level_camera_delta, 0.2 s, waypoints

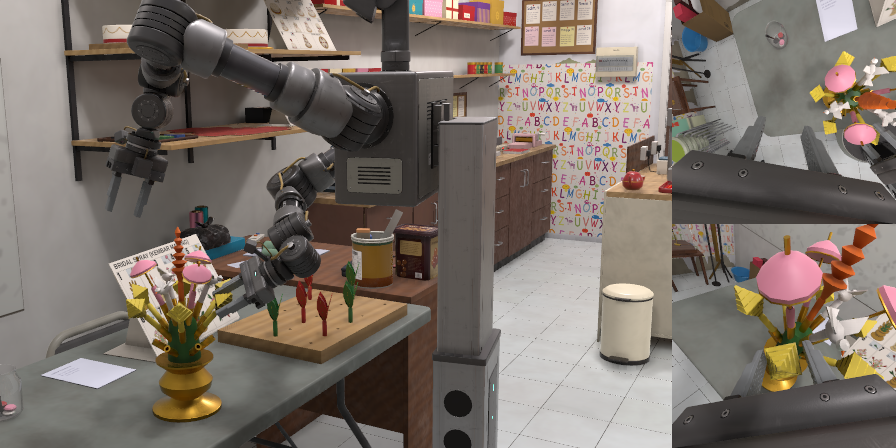R -265 504 1704, -87 50 3, -24 -46 85, 51. L -441 271 1614, -33 94 -6, 80 31 52, 51. Base. Camera 769, 0 19 98, 100 2 0

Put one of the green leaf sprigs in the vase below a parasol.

R499500501499500499500 L500500500500501500500 B500500499
